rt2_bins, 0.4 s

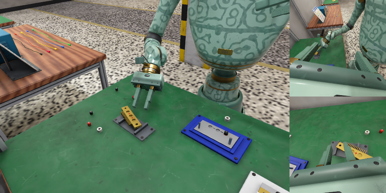R 534 -203 82, 85 12 -52, 12 -99 -2, 33. L 376 107 375, -22 -89 -40, -88 35 -30, 110. Camera 977 81 489, -70 -42 -58, -48 88 -6

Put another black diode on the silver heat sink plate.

0 143 48 126 126 132 86 179 128 128 128 128 128 128 0
